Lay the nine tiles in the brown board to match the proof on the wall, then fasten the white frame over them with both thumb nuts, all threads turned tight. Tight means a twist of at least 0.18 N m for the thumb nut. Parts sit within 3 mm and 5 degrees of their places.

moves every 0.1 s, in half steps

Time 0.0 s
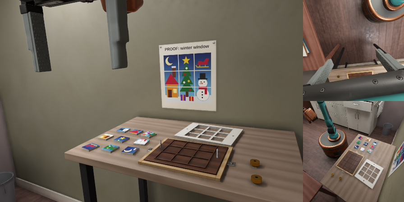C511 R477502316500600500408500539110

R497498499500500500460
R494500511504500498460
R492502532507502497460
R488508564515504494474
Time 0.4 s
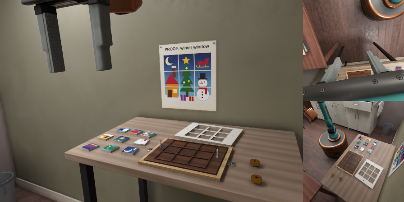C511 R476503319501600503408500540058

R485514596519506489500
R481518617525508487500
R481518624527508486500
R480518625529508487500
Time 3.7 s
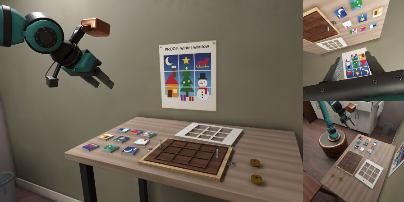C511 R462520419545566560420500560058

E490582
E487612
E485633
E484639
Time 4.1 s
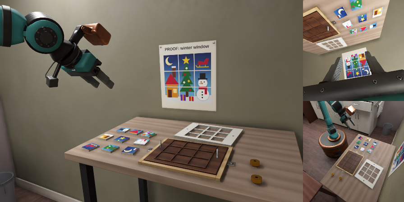C511 R462520419545566560420500560058

E485632
E488610
E491578
hold
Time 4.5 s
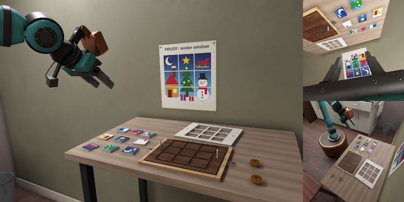C511 R462520419545566560420500560058

hold
hold
hold
hold
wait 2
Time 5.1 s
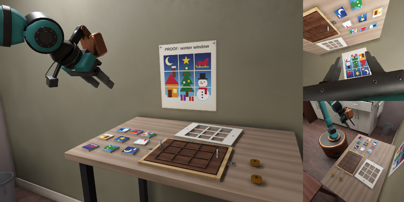C511 R462520419545566560420500560058

R499512508500500500497
R500530523498500501500
R501556542497500502500
R502572556495498504500
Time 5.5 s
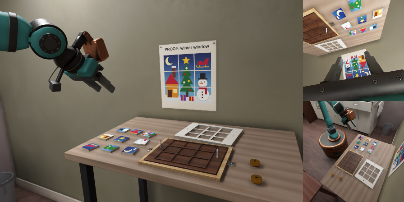C511 R462525423545567560420500560055

R501584564495498504500
R502584566495498504500
R500584564495498504500
R500584564495496504500
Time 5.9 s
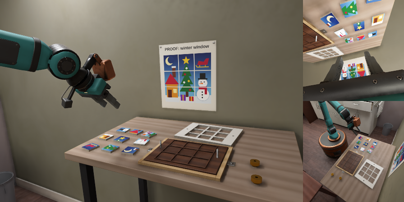C511 R463542436542570558419500559055

R502584563495496504500
R501584563495498504500
R502578555497498502500
R500572544497498502500
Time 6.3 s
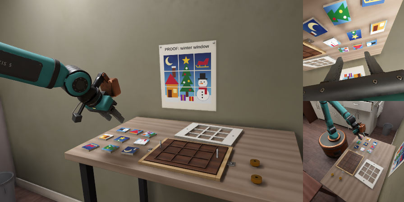C511 R464559448540573556418500557055

R498560528
R500548517
R497532507
R498520501
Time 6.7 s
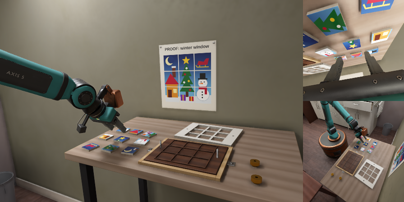C511 R464569452539574556418500557055

R497508499
hold
hold
hold
R504510509
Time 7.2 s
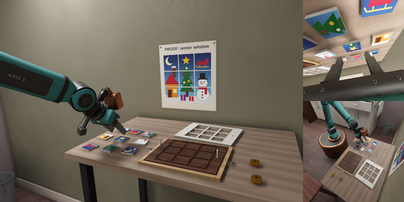C511 R464570453539573556418500557055

R511522519
R513528523
R511524516
R505518507500500500500
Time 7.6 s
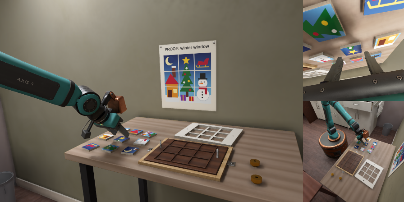C511 R466575456539574556418500557055

R499514503
R497510499
R497504499
hold
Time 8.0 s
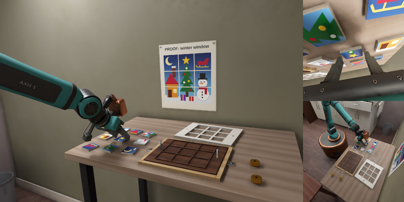C511 R466578457539574555418500557055

hold
R499498498500500500487
hold
hold
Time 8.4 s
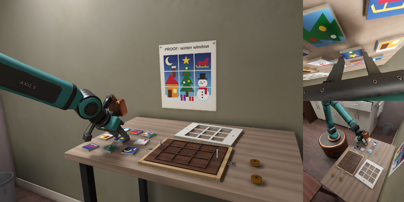C511 R466578456539574555418500557047

hold
R497498499500500500494
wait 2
R500478500
R503456498
R521430488500498500500
R542422476
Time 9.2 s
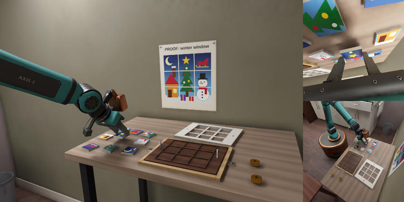C511 R468571456538574556418500557047

R570440461500496500500
R589466454
R602488448502496499500
R605496448502496499500
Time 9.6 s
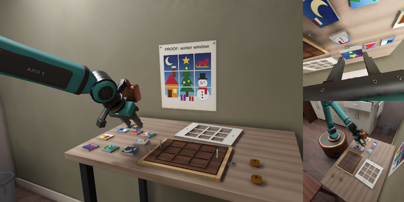C511 R484564448536574557416500554047

R603498445500496500500
R603496446499496498500
R604496447499496498500
R603496446
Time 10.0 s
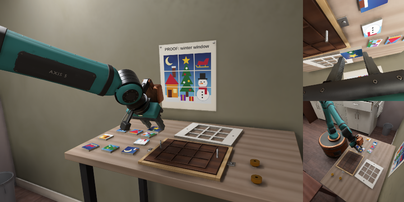C511 R504564438535574558414500552047

R603498447500496500500
R599498448
R593502452502496499500
R578508459
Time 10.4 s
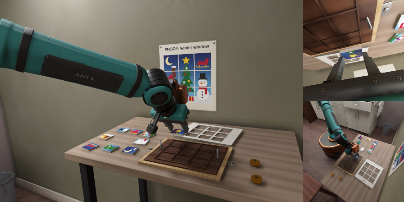C511 R523564428533574559413499550047

R557522470499498498500
R533530481
R514528492
R503520496
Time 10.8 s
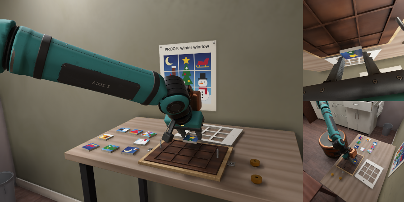C511 R532570424533574559413500549047

hold
hold
hold
R499502498
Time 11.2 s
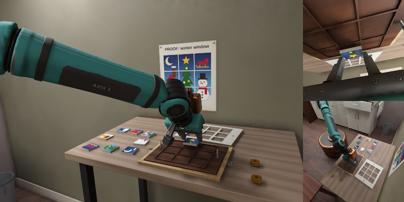C511 R532571424533574559413500549047

R500508500
R500512500
R498510501
R497506499
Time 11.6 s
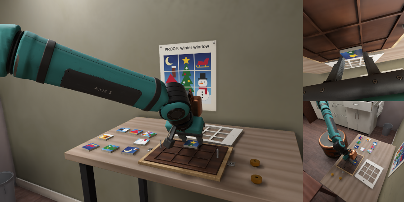C511 R532574424533574559413500549047

R497504499
hold
hold
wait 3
R497496499500500500510
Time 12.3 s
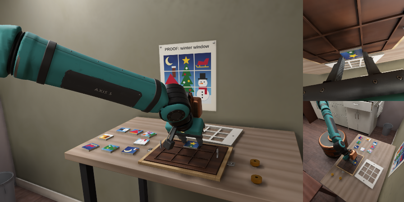C511 R532574424533574559413500549047

R497496499500500500506
hold
hold
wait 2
R496476497
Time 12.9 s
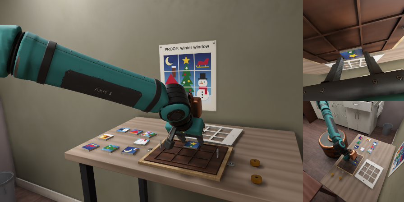C511 R532574424533574559413500549053

R490456499502496499500
R463442504502484499500
R432446510504472498500
R411460514504464498500
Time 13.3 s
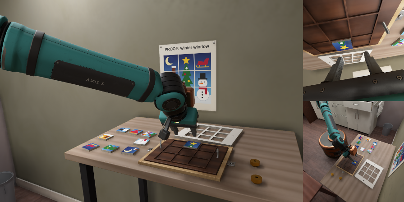C511 R524565425526573563408500538053

R404480515504460498503
R403494515504458500500
R402498515504458501500
R401496517504458501500
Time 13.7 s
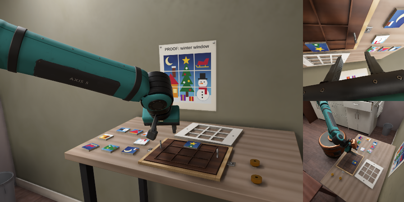C511 R506564428509571570401500512056

R399496516504456499500
R401498515504456502500
R400498514504456502500
R401496515504458502500
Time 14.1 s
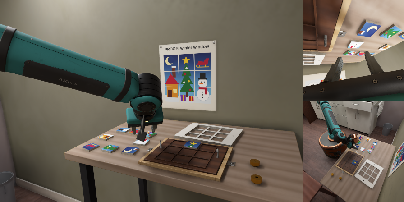C511 R488564431489570571401500484056

R400496514504458500500
R400498513504458503500
R401498513503456503500
R403498513503456503500
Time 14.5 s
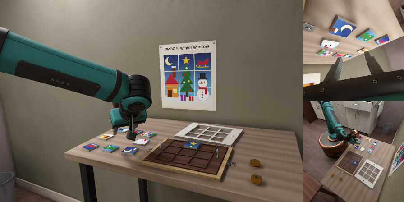C511 R469564434469568567409500458056

R401498513503456503500
R400498512504458504500
R401498513504458505500
R410502513503462502500
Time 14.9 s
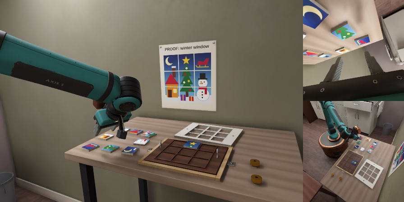C511 R451564437451565558424500435056

R422510512502466501500
R441522506501474501500
R459530504500482503500
R477530502500490503500
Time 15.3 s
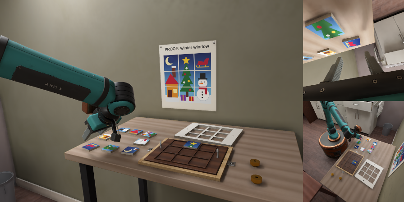C511 R441568438442565550435500424056

R490520501
R496510498
hold
R497498500
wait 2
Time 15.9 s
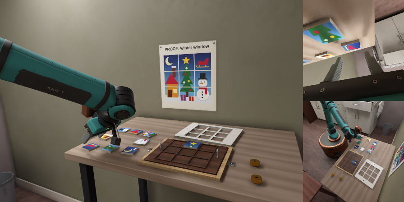C511 R440571438441564549436500423056

hold
R488510507
R480520514
R477526516
R482524513
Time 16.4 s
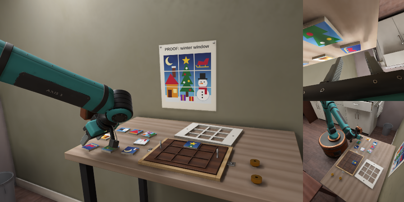C511 R438574440441564549436500423056

R490518506
R494514502
R497508500
R499506498
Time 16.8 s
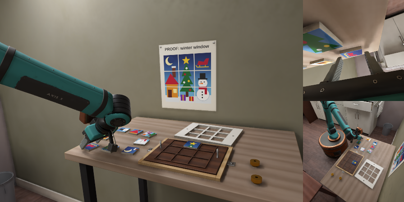C511 R436577441441564549436500423056

hold
hold
R497496500500500500487
hold
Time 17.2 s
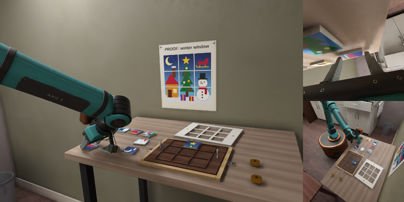C511 R437578441441564549436500423050

hold
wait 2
R499498498502500499494
hold
hold
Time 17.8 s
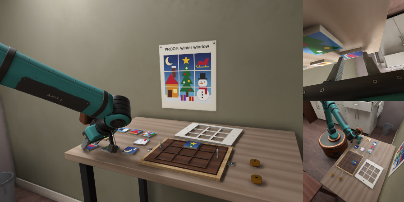C511 R437578441441564549436500423047

hold
R497476500
R502454499500502500500
R515432496499514498500
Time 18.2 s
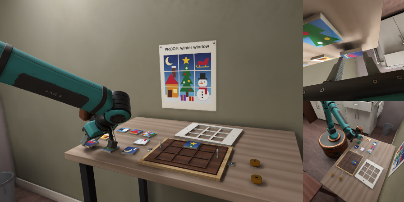C511 R437573441442564550435500424047

R530428493497526497500
R542440490497536497500
R548466489497540497500
R552486490497542497500
